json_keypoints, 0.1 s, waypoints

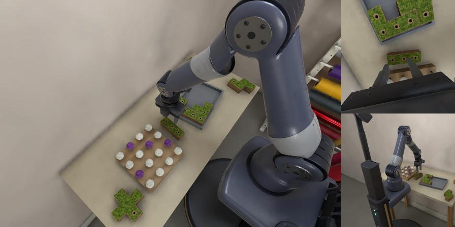R 479 33 93, 1 -1 -100, -100 -7 -1, 51. Base. Camera 228 332 770, 33 -40 -86, -78 -63 -1
{"arm": {"points": [477.2, 33.8, 213.2, 514.4, 35.0, 93.7, 443.6, 30.1, 92.7]}, "base": [0.0, 0.0, 0.000]}

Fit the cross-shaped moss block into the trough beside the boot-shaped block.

{"arm": {"points": [462.9, 96.7, 212.6, 499.7, 97.6, 93.0, 428.7, 95.2, 92.3]}, "base": [0.4, -0.6, 0.000]}
